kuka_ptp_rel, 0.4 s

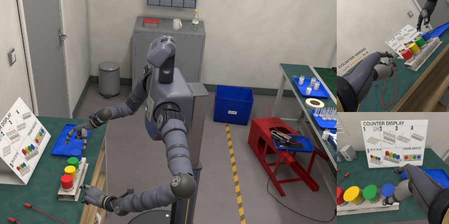R joints 15 29 -42 128 -4 -82 98, 483 -93 151, 34 48 -81, 82 -57 0, 89, tips 15 -5 125, 24 100 126, 6 98 126, -10 40 65, -21 39 59. L joints 15 83 -60 110 40 24 19, 439 283 122, 44 -42 -79, -57 54 -61, 0, tips 33 -78 94, 29 -110 121, 5 -40 64, -10 -38 59, -22 -37 54. Torso joints 824. Base. Camera 428 1483 1342, -22 -82 -53, -97 22 7

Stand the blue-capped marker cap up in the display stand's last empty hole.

R: PTP_REL {A1 -2.43, A2 12.19, A3 10.91, A4 7.68, A5 12.89, A6 1.07, A7 -1.17}
R: GRIP(96.0)
R: SET_thumb({thumb_x 0.0, thumb_y -2.0, thumb_z -0.4})
R: SET_index({index_x 0.4, index_y 1.6, index_z -0.4})
R: SET_middle({middle_x 0.0, middle_y 2.1, middle_z 0.1})
R: SET_ring({ring_x 0.0, ring_y -0.1, ring_z 1.0})
L: PTP_REL {A1 0.06, A2 0.00, A3 -0.08, A4 -0.18, A5 -0.21, A6 0.18, A7 0.27}
